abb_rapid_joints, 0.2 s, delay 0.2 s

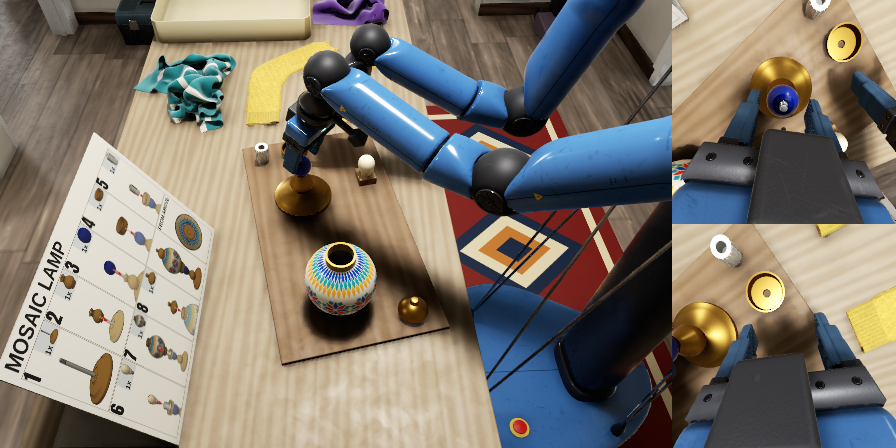R joints 14 7 109 0 -90 1, 545 -336 90, 42 -11 -90, -26 -97 0, 71. L joints -39 41 64 0 -88 0, 587 -191 130, 23 -19 -95, -63 -78 0, 56. Torso joints 635. Base. Camera 545 563 848, -2 -63 -78, -100 4 0
T_ROB_R: MoveAbsJ [14.3,6.9,108.6,-0.4,-89.8,0.6], vmax, fine, tool0;
T_ROB_R: g_MoveTo 71.3;
T_ROB_L: MoveAbsJ [-38.8,41.2,64.0,0.0,-87.9,-0.4], vmax, fine, tool0;
T_ROB_L: g_MoveTo 56.0;
Set_torso [635.3];
Set_base [0.0,0.0,0.0];

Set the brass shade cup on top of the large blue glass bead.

T_ROB_R: MoveAbsJ [11.4,11.9,101.1,-1.1,-87.2,2.2], vmax, fine, tool0;
T_ROB_R: g_MoveTo 76.4;
T_ROB_L: MoveAbsJ [-38.6,28.3,88.1,0.2,-96.1,-0.5], vmax, fine, tool0;
Set_base [0.1,0.1,0.0];
